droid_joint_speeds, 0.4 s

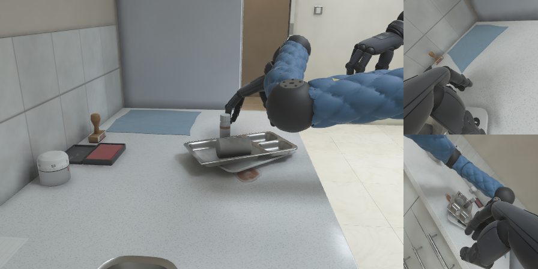R joints 113 17 -83 126 -114 58 -130, 364 111 169, 20 19 -96, 32 91 25, 23, tips 17 27 123, 25 66 124, 6 67 125, -13 40 66. L joints 82 52 -67 113 47 -101 83, 564 300 58, 1 -1 -100, -84 -54 0, 96, tips 17 13 122, 29 -102 125, 6 -107 125, -18 -107 121. Torso joints 301. Camera -95 998 345, 74 -59 -33, -62 -78 -1

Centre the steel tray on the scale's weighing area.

[0.00, 0.00, 0.00, 0.00, 0.00, 0.00, 0.00, 0.76, 0.000, 0.000, 0.000, 0.000, 0.000, 0.000, 0.000, 0.000, 0.000, 0.000, 0.000, 0.000, -0.18, 0.04, -0.06, 0.03, -0.15, 0.14, 0.07, 0.00, 0.000, 0.000, 0.000, 0.000, 0.000, 0.000, 0.000, 0.000, 0.000, 0.000, 0.000, 0.000, 0.000]
